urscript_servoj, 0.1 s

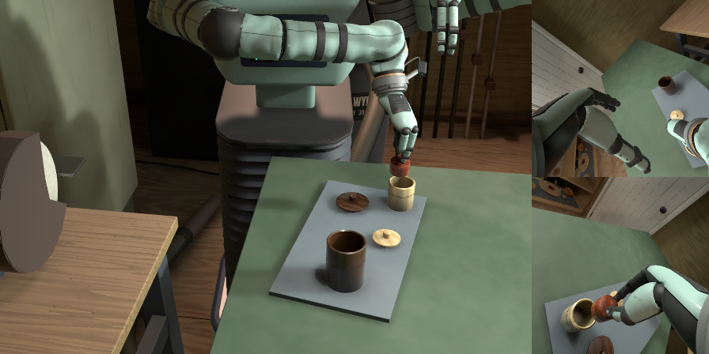R joints 117 2 -79 83 -148 100 -117, 417 229 128, 0 0 -100, 97 26 0, 4, tips 13 27 104, 13 48 106, 6 38 52. L joints 100 97 -38 124 138 -118 96, 418 273 354, 0 0 -100, -100 0 0, 81, tips 13 10 103, 18 -89 104, 3 -90 105. Torso joints 171. Camera 1518 62 769, -84 -6 -53, -6 100 -2
servoj([2.0448, 0.0394, -1.3834, 1.4462, -2.5910, 1.7456, -2.0390]) # right
rq_move(243) # right
set_thumb([0.013, 0.027, 0.104]) # right
set_index([0.013, 0.048, 0.106]) # right
set_middle([0.006, 0.038, 0.052]) # right
servoj([1.7435, 1.6871, -0.6716, 2.1677, 2.4122, -2.0518, 1.6707]) # left
rq_move(0) # left
set_thumb([0.013, 0.010, 0.103]) # left
set_index([0.018, -0.089, 0.104]) # left
set_middle([0.003, -0.090, 0.105]) # left
set_torso([0.171])

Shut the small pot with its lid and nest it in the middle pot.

servoj([2.0113, -0.0018, -1.3727, 1.4334, -2.6462, 1.7713, -2.0375]) # right
rq_move(255) # right
set_thumb([0.014, 0.036, 0.102]) # right
set_index([0.015, 0.040, 0.103]) # right
servoj([1.7449, 1.6847, -0.6724, 2.1673, 2.4116, -2.0529, 1.6728]) # left
